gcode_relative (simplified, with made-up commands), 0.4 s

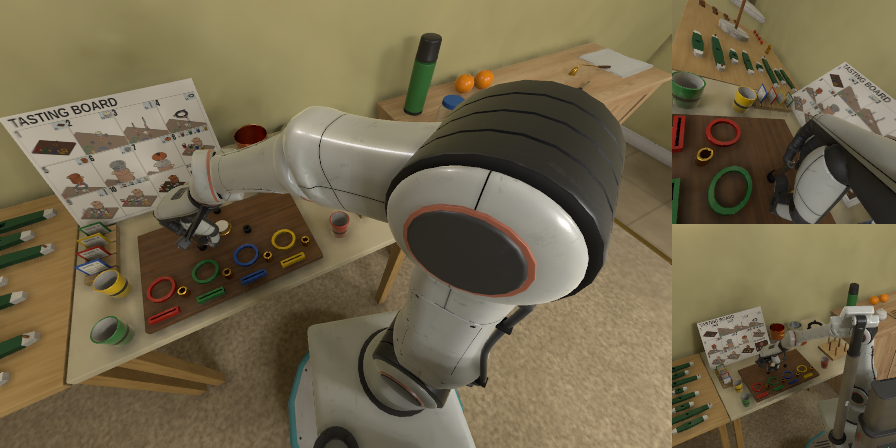R 413 426 51, 3 6 -100, 47 88 7, 10, tips 24 44 154, 25 88 157, 9 62 101, -14 57 89, -30 55 79. Base. Camera 12 146 614, 57 -10 -82, -17 -99 0

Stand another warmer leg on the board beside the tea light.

G91 G1 X12.4 Y-30.8 Z27.4 A-0.2 B0.0 C1.2 S10.6
M100 (thumb) 0.0 -1.2 1.0
M100 (index) -1.0 1.0 0.1
M100 (middle) 0.0 -0.6 1.4
M100 (ring) 0.3 -0.1 3.4
M100 (little) -0.7 0.4 3.0
